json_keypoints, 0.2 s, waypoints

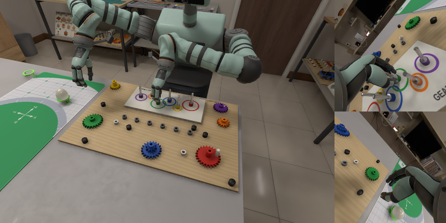R 635 -272 126, 0 0 -100, 100 -1 0, 27, tips 12 19 104, 20 59 105, 6 59 106. L 552 -30 51, 0 0 -100, -100 0 0, 10, tips 12 -28 105, 21 -49 105, 5 -51 105. Base. Camera 1075 151 482, -71 -19 -67, -29 96 3
{"right": {"points": [634.5, -272.6, 246.1, 611.1, -271.9, 126.1, 658.3, -272.3, 126.1], "thumb": [12.4, 19.3, 104.3], "index": [20.0, 59.3, 105.2], "middle": [5.7, 58.9, 105.5]}, "left": {"points": [551.8, -30.4, 170.7, 537.3, -30.4, 50.7, 567.1, -30.4, 50.8], "thumb": [11.8, -27.7, 104.6], "index": [20.6, -48.8, 105.4], "middle": [5.0, -51.4, 105.4]}, "base": [0.0, 0.0, 0.000]}

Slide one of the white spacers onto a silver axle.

{"right": {"points": [635.0, -271.4, 246.6, 611.6, -271.2, 126.6, 658.1, -271.3, 126.6], "thumb": [12.2, 19.5, 104.4], "index": [20.0, 59.4, 105.2], "middle": [5.7, 59.0, 105.5]}, "left": {"points": [551.8, -29.7, 170.8, 533.2, -29.6, 50.8, 570.3, -29.7, 50.8], "thumb": [11.8, -23.7, 104.7], "index": [20.7, -52.3, 105.0], "middle": [5.0, -55.0, 105.0]}, "base": [-0.8, 0.3, 0.000]}
